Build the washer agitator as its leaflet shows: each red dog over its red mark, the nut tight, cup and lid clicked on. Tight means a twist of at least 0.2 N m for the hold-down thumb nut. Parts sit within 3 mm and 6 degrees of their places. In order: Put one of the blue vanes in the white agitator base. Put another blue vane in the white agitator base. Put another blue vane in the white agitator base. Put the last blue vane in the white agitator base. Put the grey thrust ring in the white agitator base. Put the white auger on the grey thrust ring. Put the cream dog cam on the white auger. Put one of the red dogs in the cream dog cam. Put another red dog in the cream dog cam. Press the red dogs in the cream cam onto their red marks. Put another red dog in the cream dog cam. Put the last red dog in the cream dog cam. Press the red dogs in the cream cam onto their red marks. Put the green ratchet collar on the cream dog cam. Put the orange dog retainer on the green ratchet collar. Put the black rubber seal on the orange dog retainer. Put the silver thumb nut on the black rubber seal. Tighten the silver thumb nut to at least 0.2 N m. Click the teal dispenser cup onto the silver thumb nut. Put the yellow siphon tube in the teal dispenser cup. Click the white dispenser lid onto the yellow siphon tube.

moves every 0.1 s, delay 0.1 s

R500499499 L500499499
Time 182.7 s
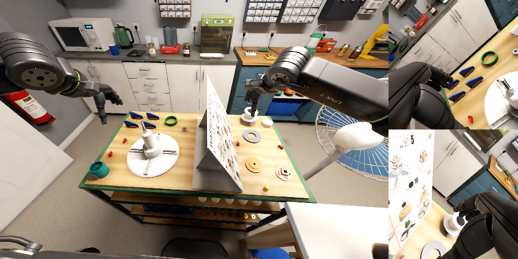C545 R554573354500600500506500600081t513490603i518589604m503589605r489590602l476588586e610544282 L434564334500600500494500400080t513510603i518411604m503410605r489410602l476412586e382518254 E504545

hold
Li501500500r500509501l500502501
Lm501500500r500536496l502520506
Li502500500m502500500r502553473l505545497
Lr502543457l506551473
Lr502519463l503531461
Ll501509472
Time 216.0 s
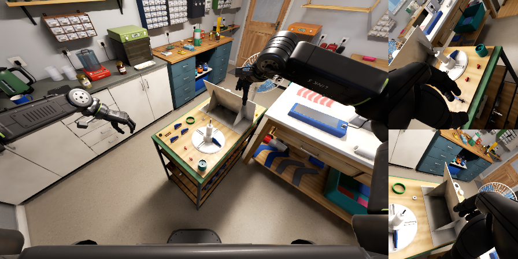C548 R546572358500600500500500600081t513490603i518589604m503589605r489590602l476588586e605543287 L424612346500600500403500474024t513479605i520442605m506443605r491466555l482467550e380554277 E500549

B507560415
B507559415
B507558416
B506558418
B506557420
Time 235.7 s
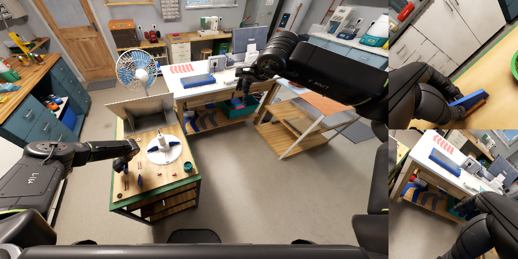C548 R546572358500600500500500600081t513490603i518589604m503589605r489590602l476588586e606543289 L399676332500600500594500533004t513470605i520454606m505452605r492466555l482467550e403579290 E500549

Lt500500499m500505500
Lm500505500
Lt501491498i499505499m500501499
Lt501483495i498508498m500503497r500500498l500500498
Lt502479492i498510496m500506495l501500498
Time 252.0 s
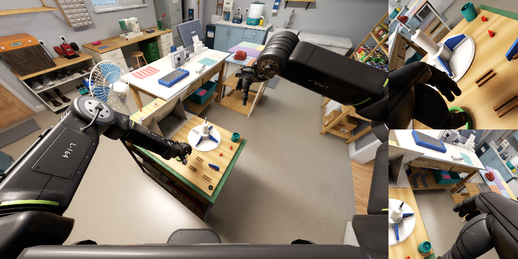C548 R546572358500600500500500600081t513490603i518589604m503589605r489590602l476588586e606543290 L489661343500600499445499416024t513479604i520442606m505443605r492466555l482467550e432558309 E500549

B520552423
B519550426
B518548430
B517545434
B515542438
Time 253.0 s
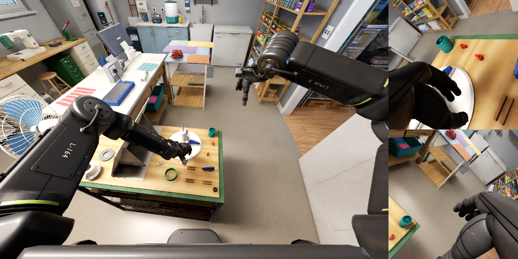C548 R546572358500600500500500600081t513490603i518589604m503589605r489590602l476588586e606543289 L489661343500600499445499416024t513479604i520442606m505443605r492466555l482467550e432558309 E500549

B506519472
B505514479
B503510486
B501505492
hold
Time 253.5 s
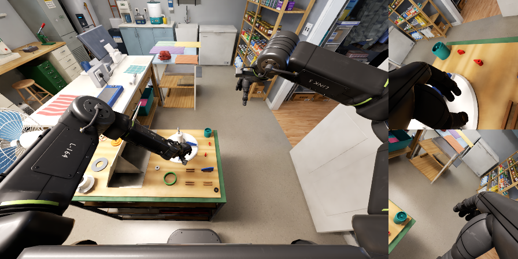C549 R546572357500600500500500600081t513490603i518589604m503589605r489590602l476588586e607543289 L489661342500600499445499416024t513479604i520442606m505443605r492466555l482467550e432558309 E500549

hold
hold
hold
hold
L513501494500493500500e506509500
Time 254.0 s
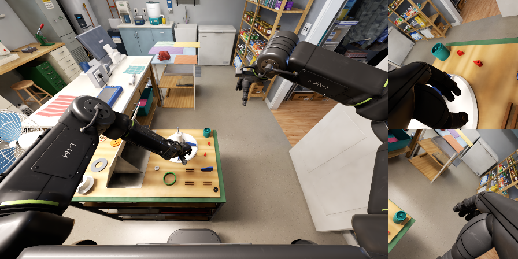C548 R546572358500600500500500600081t513490603i518589604m503589605r489590602l476588586e606543289 L489661343500600499446499416024t513479604i520442606m505443605r492466555l482467550e432558309 E500549

L527501488501485500500e512520500
L538502483501480500500e517529499
L542503481501478500500e518539496
L543503481500477500500e520544493
L542503481500476500500e524547490
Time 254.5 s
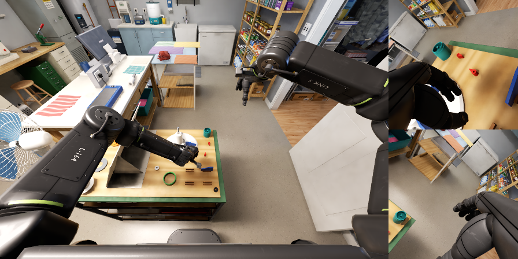C548 R546572358500600500500500600081t513490603i518589604m503589605r489590602l476588586e606543289 L503662338500600500468500405024t513479604i520442606m505443605r492466555l482467550e437570308 E500549

L541503481500476500500e531543489
L540505481501478500500e538537488
L534510484501482500500
L526515488501486500500
L515513492
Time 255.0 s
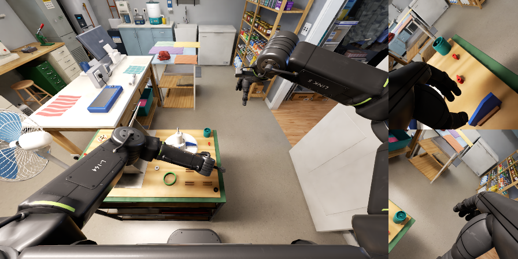C548 R546572358500600500500500600081t513490603i518589604m503589605r489590602l476588586e606543289 L518666331500600500496500400024t513479604i520442606m505443605r492466555l482467550e451584304 E500549

hold
hold
hold
hold
hold
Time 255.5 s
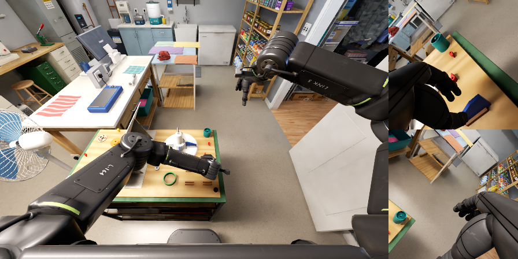C548 R546572358500600500500500600081t513490603i518589604m503589605r489590602l476588586e606543289 L520668331500600500499500400024t513479604i520442606m505443605r492466555l482467550e454586303 E500549

L499502500500499500500
L498505500500498500500
L498512500
L498518500
L499521500
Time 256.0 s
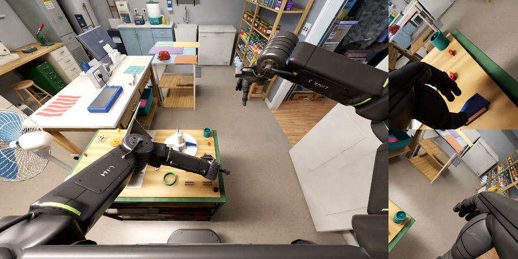C548 R546572358500600500500500600081t513490603i518589604m503589605r489590602l476588586e606543289 L520671331500600500501500400024t513479604i520442606m505443605r492466555l482467550e454589301 E500549

L499519499
L499513498
hold
L499502499
hold
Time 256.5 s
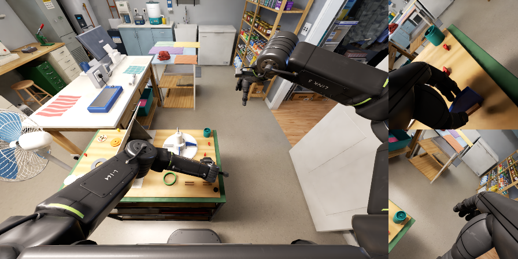C548 R546572358500600500500500600081t513490603i518589604m503589605r489590602l476588586e606543289 L520676331500600500501500400024t513479604i520442606m505443605r492466555l482467550e456592299 E500549

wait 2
Lt500495500i500506500m500505500
hold
Lt500495500i500506500m500505500
Lt500496500i500506500m500505500
Lt500496500i500506500m500505500
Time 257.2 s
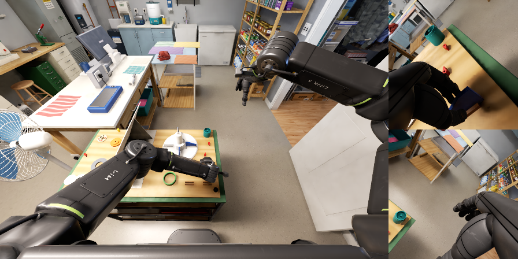C548 R546572358500600500500500600081t513490603i518589604m503589605r489590602l476588586e606543289 L520677331500600500501500400012t513473604i520450606m505449605r492466555l482467550e456592299 E500549

Lt500496500i500507499m500505500
Lt500496500i500507499m500505500
Lt500496500i500504500m500505500
Lt500498499i499501499m500501499
Lt501491497i498504498m500502498r500500499l500500499
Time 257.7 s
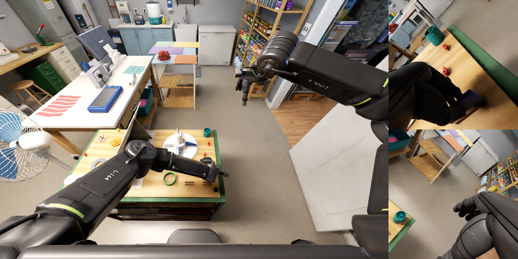C548 R546572358500600500500500600081t513490603i518589604m503589605r489590602l476588586e606543289 L520676331500600500501500400003t513471605i521455606m506455606r492466555l482467550e456592299 E500549

Lt501485494i498507496m499505496r500500497l500500498
Lt502482493i498509496m499508496l501500498
Ll501500498
Lr500500498l501499498
L499497498r500500498
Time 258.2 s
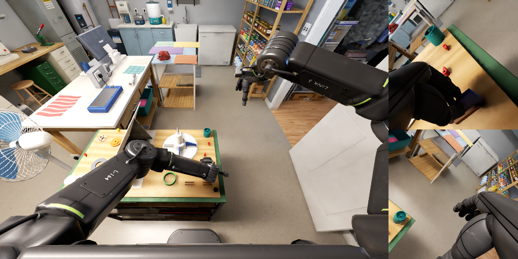C548 R546572358500600500500500600081t513490603i518589604m503589605r489590602l476588586e606543289 L520677331500600500501500400001t513469604i521455605m505455605r492466552l483467547e456592299 E500549

L498485497500500501500r500500498l500500498
L497471495500500502500
L494455491500500504500r500500498l500500498
L491443488500500506500e487469517
L491436485500500508500e496451522
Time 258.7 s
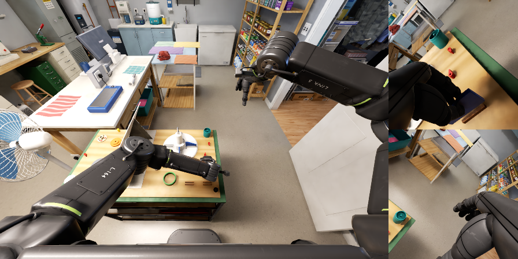C548 R546572358500600500500500600081t513490603i518589604m503589605r489590602l476588586e606543289 L519667329497600500501500400001t513469604i521455605m505455605r492466550l482466545e452586303 E500549

L490433484500500509500i497509496r500499498l500499499e508427525
L489432483499500509500e520413521
L487432483499500510500e521406514
L486432482499500510500e520408504
L486432482499499509500e514415497
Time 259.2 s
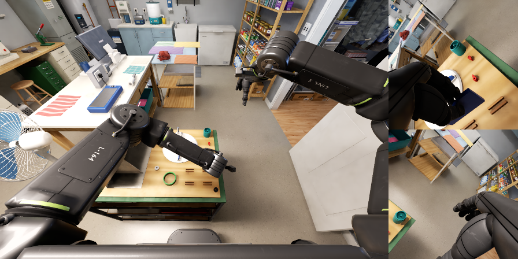C548 R546572358500600500500500600081t513490603i518589604m503589605r489590602l476588586e606543289 L515640323487599501500501400001t513469604i520455605m505455605r492465548l482465543e457554310 E500549

L485433483499499508500e508422491
L483437487499499508500r500499499l500499499e501431488
L474450498499500507500e489444488
L465465510500500506500e482451487
L454480523500500505500e474461488
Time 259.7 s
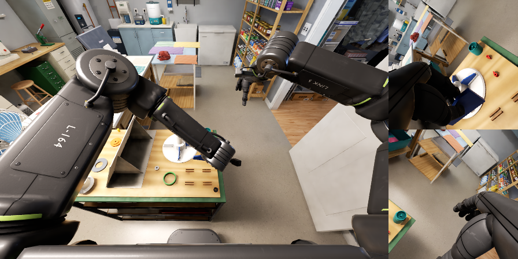C548 R546572358500600500500500600081t513490603i518589604m503589605r489590602l476588586e606543290 L508616320477597500500500400001t513469604i520455605m505455605r492464547l482465542e456527307 E500549

L447490532500500504500e465473491
L443495537e457484494
L441498539e449495496
L441499539500500501500e442507497
L441499539
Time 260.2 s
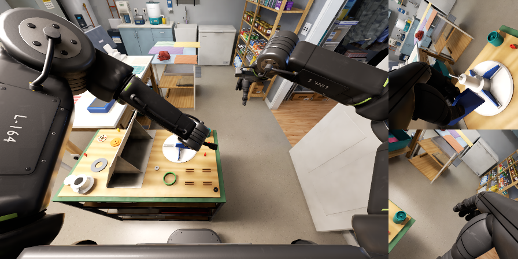C548 R546572358500600500500500600081t513490603i518589604m503589605r489590602l476588586e606543289 L487612333473596500500500400001t513469604i520455605m505455605r492464547l482464542e438520304 E500549

L440499539500500500500e440516492
L441500538500500499500e436524489
L440500538501500498500e433534486
L441501538501500497500e437539483
L449509536501500496500e449544485
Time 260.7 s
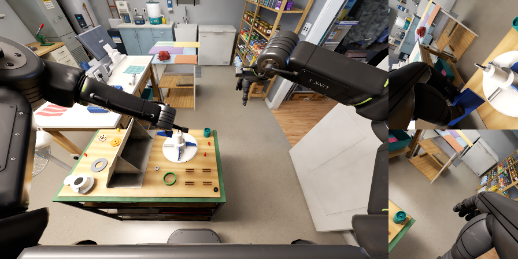C548 R546572358500600500500500600081t513490603i518589604m503589605r489590602l476588586e606543289 L464612349475597499500499400001t513469604i520455605m505455605r492464547l482464542e413530299 E500549

L460520532501500495500e466542490
L478536527501500495500e487540500
L494550522501500494500e503541508
L506560519501500493500e514541513
Re499501501 L511564517501500492500e520544514
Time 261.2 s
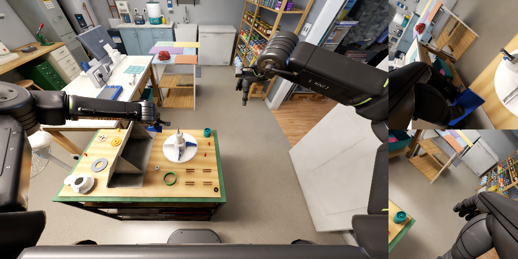C548 R546572358500600500500500600081t513490603i518589604m503589605r489590602l476588586e607543289 L452624362481598499500499400001t513469604i520456605m505455605r492464547l482464542e407547299 E500549

L513566516501500492500e522545512
L513567515501500491500e527548512
L514567515501500491500
L514566515501501491500
L513562513501501491500
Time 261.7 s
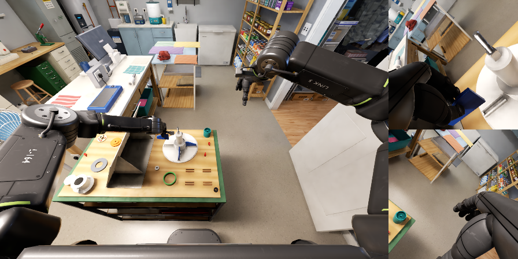C548 R546572358500600500500500600081t513490603i518589604m503589605r489590602l476588586e606543289 L456652369492600499500499400001t513469604i520456605m505455605r492464547l482464542e416565303 E500549

L511555510501500493500
L508538505501500495500
hold
L504508499t501484494i498509497m499507497r499499500
hold
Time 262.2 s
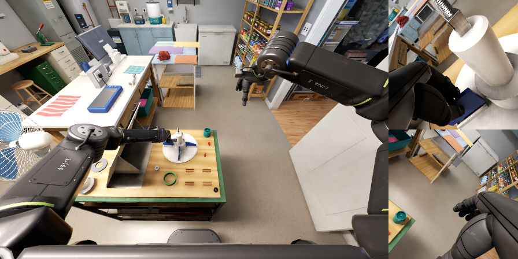C549 R546572357500600500500500600081t513490603i518589604m503589605r489590602l476588586e606543289 L459669373499600499499499400001t513469604i520456605m505455605r492464547l482464542e424577302 E500549

hold
hold
L500500499503498500500
L500501500505497499500
L500505500505497499500
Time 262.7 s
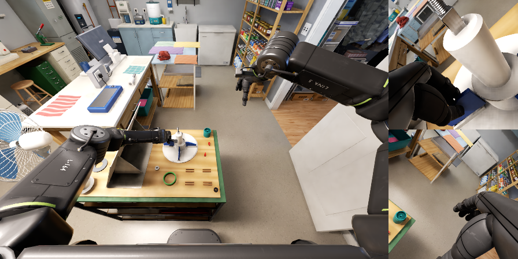C548 R546572358500600500500500600081t513490603i518589604m503589605r489590602l476588586e606543289 L460670373500600502501502400001t512469604i520456606m504455605r491464547l482464542e424579302 E500549

L501509500e508509499
L500511499
L500510499
L500509498
hold
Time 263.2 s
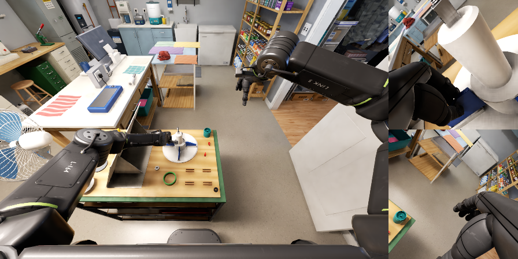C548 R546572358500600500500500600081t513490603i518589604m503589605r489590602l476588586e606543290 L460672374501600505503505400001t512469604i520456606m504455605r491464547l482464542e425581302 E500549

hold
hold
hold
Lt501492497i499505498m500504498
Lt499500500i500501500m500501500
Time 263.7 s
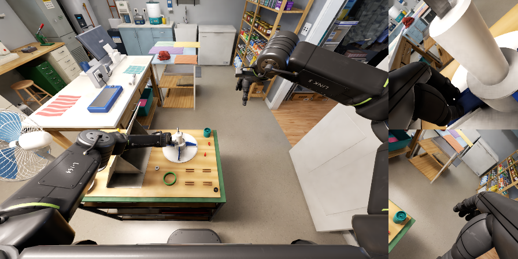C548 R546572358500600500500500600081t513490603i518589604m503589605r489590602l476588586e606543289 L460674374501600505503505400001t512469604i520456606m504455605r491464547l482464542e426582302 E500549

Lt500501500i500499500m500499500
Lt500501500i500498500m500498500
Lt500501500i500497500m500497500
Lt500502500i500497500m500497500
Lt501508500i500490500m500491500r500501503l500501503
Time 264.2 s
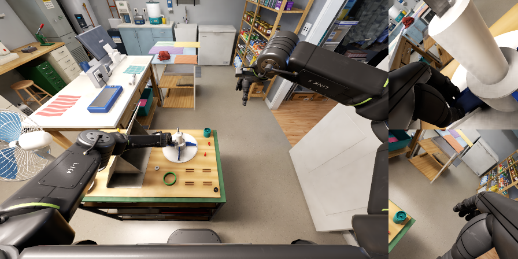C548 R546572358500600500500500600081t513490603i518589604m503589605r489590602l476588586e606543289 L460674373501600505503505400007t511472604i520452606m504452605r491464547l482464542e426582301 E500549

Lt501513500i500485499m500486500
Lt501513500i500486499m501487500r500502506l501502504
Lt500507500r500500503l500501502
Lt500503500r500499503l501502503
Lr500500502
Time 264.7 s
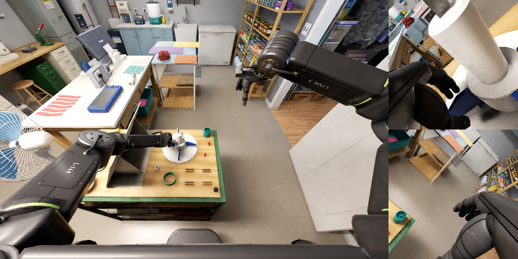C548 R546572358500600500500500600081t513490603i518589604m503589605r489590602l476588586e606543289 L460674373501600505503505400037t512486604i520436605m505436605r491465554l482468548e426582301 E500549

Lr500500502l501501502
hold
Lr500500501
Lr500501501l500499501
L500496498
L500491498
L498481498
L494469497
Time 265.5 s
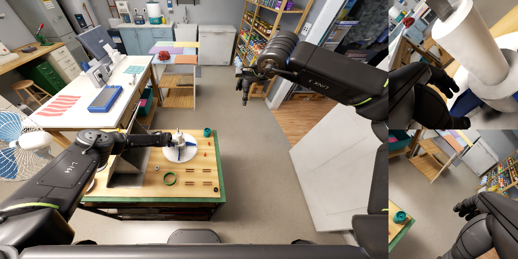C548 R546572358500600500500500600081t513490603i518589604m503589605r489590602l476588586e606543289 L460672373501600505503505400037t512486604i520436605m505436605r491466555l482467550e424580302 E500549

L487456496e473467501
L479447494e466459498
L473441492e462455494
L469439491499500500500e461453489
L467438490
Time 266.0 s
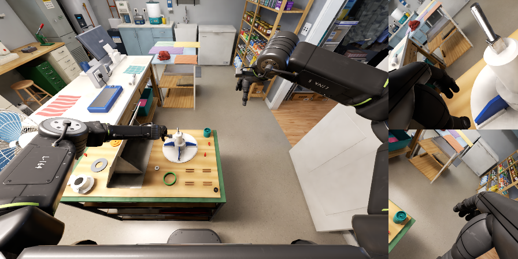C548 R546572358500600500500500600081t513490603i518589604m503589605r489590602l476588586e606543289 L452651372500600505503505400037t512486604i520436605m505436605r491466555l482467550e410565300 E500549

L467438490498501500500
L467438490
L468438490
L468438491e469469472
L467437491e472474472
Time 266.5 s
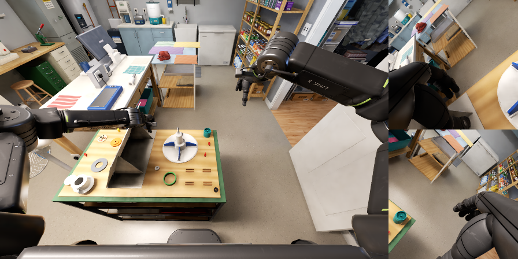C548 R546572358500600500500500600081t513490603i518589604m503589605r489590602l476588586e606543289 L438624368500600504502504400037t512486604i520436605m505436605r491466555l482467550e396549291 E500549

L465441490e474478471
L462447489498501500500e476481470
L455460487e477487469
L446475485e476496466
L438487484e476500463
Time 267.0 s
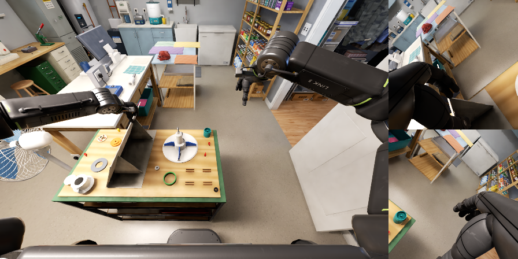C548 R546572358500600500500500600081t513490603i518589604m503589605r489590602l476588586e606543289 L423607364500600503501503400037t512486604i520436605m505436605r491466555l482467550e385542277 E500549

L434495483
L432498482499500500500
L432499482
L434502483
L436508483499501501500
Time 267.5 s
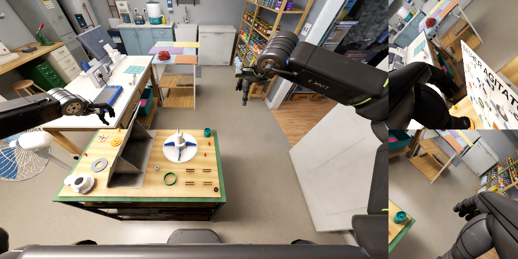C548 R546572358500600500500500600081t513490603i518589604m503589605r489590602l476588586e607543290 L396606358501600502501502400037t512486604i520436605m505436605r491466555l482467550e377546263 E500549

L439518483
L441526484
L443533485
L444537485
L444539485500500501500
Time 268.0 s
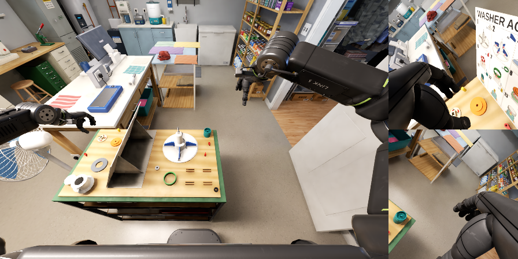C548 R546572358500600500500500600081t513490603i518589604m503589605r489590602l476588586e607543290 L372617352501600501500501400037t512486604i520436605m505436605r491466555l482467550e375551257 E500549

L444538485
L454531487500500501500
L471519491
hold
L497502498
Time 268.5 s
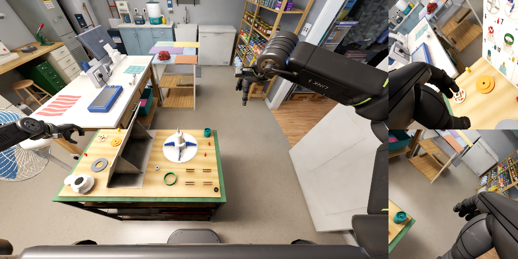C548 R546572358500600500500500600081t513490603i518589604m503589605r489590602l476588586e607543289 L355629348501600500500500400037t512486604i520436605m505436605r491466555l482467550e376556260 E500549

hold
hold
hold
R501503499e499504501 L501502499e501503503
R501508499e499509501 L501508499e501509503
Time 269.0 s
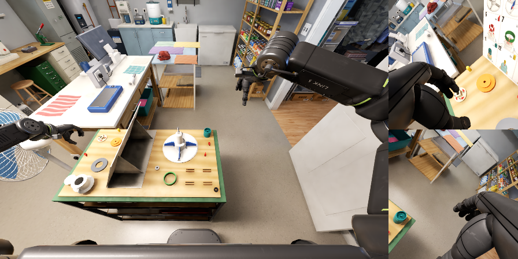C548 R546572358500600500500500600081t513490603i518589604m503589605r489590602l476588586e607543290 L355629348500600500500500400037t512486604i520436605m505436605r491466555l482467550e376556260 E500549

R501516499e499517501 L501515499e501516503
R501523498e499523501 L501522498e501523503
R501530498e500527501 L501529498e501527504
R502530498e500527500 L501529499e502527504
R502528499e500527501 L501528499e501528503
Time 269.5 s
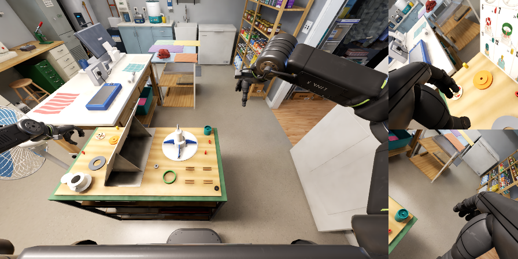C548 R546574358500600500500500600081t513490603i518589604m503589605r489590602l476588586e607543290 L355631348500600500500500400037t512486604i520436605m505436605r491466555l482467550e376557261 E500549

R502525499e499526501 L501524499e501526503
R501523499e499525501 L502523498e500525503
R501525498e499526501 L502523498e500525502
R501526498e499527501 L501525499e501527502
R501526499e499527501 L501525499e501528502
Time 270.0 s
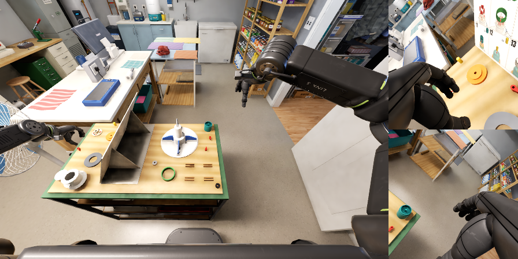C548 R546574358500600500500500600081t513490603i518589604m503589605r489590602l476588586e607544290 L355631348500600500500500400037t512486604i520436605m505436605r491466555l482467550e376556261 E500549

R501524499e499526501 L501524499e501527502
R501523499e499524501 L501522499e501525502
R501521498e499522501 L501520499e501522502
R501521498e499521501 L501520498e500521503
R502523499e499523501 L502522498e500523502
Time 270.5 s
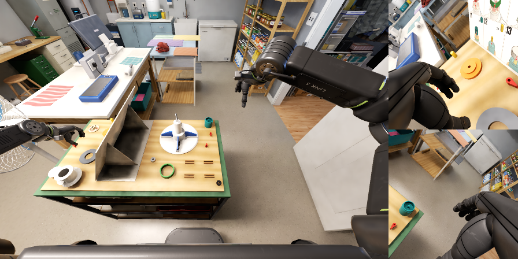C548 R546574358500600500500500600081t513490603i518589604m503589605r489590602l476588586e607544290 L355631348500600500500500400037t512486604i520436605m505436605r491466555l482467550e376557261 E500549

R502524499e499525501 L502523499e500526502
R501525499e499527501 L501525499e501527502
R501524499e499526501 L501524499e501526502
R501522499e499524501 L501521499e500524502
R501517498e498521501 L501515499e500521500
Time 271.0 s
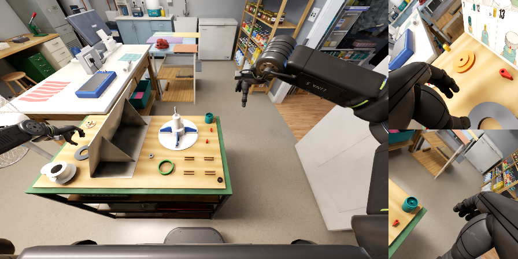C548 R546574358500600500500500600081t513490603i518589604m503589605r489590602l476588586e607544290 L355631348500600500500500400037t512486604i520436605m505436605r491466555l482467550e376557261 E500549

hold
hold
hold
hold
L502507499
L502512499
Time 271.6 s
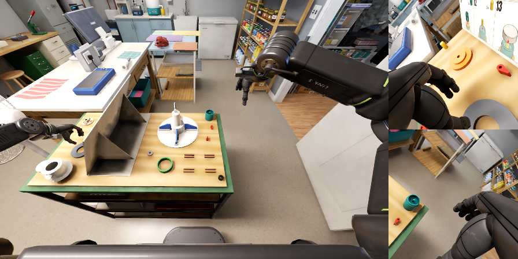C548 R546572358500600500500500600081t513490603i518589604m503589605r489590602l476588586e607543290 L355629348500600500500500400037t512486604i520436605m505436605r491466555l482467550e376556260 E500549

L501512498
hold
L501502499
hold
hold
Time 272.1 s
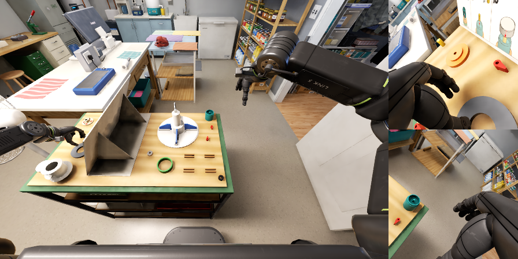C548 R546572358500600500500500600081t513490603i518589604m503589605r489590602l476588586e607543290 L355632348500600500500500400037t512486604i520436605m505436605r491466555l482467550e376557261 E500549

hold
hold
hold
L502499499
hold
hold
L502498499
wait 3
L502501499
L502505499
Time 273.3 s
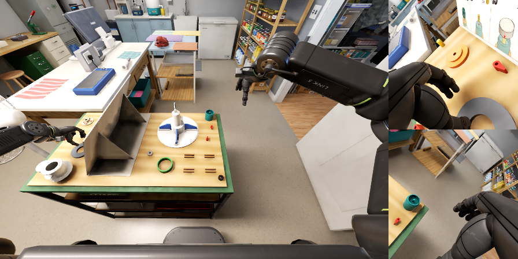C548 R546572358500600500500500600081t513490603i518589604m503589605r489590602l476588586e607543290 L355632348500600500500500400037t512486604i520436605m505436605r491466555l482467550e376557261 E500549

L502512499
L502519499499500500500
L501520499
L501519499500500500500
L501512499
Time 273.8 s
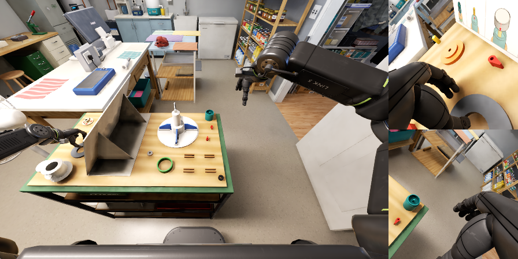C548 R546572358500600500500500600081t513490603i518589604m503589605r489590602l476588586e607543290 L355639348500600499500499400037t512486604i520436605m505436605r491466555l482467550e378560264 E500549

hold
hold
hold
hold
Lt500497500i500502500m500503500
Lt500492500i500507500m500508500
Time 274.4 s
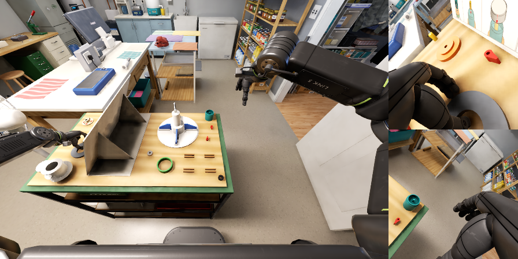C548 R546572358500600500500500600081t513490603i518589604m503589605r489590602l476588586e607543290 L355641348500600500500500400036t512485604i520436605m505436605r491466555l482467550e378561264 E500549

Lt500488500i500511500m500512500
Lt500489500i500511500m500512500
Lt500497499i500499500m500501499
L501501499t501492498i499501500m500500499r500500498l500500498
Li499501499
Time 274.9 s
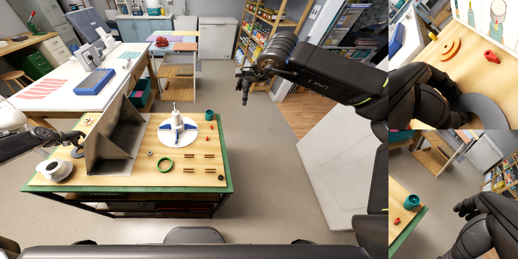C548 R546572358500600500500500600081t513490603i518589604m503589605r489590602l476588586e606543290 L355641348500600500500500400021t512478604i520444605m505445605r491466554l482467548e378561265 E500549

Li500503499m500503499r500500498l501500498
Li500503499r500500498l501499498
L501498499r500500498
L501493500r500500498l500500498
L501485500
L501477499r500499498l500500498
L501476498
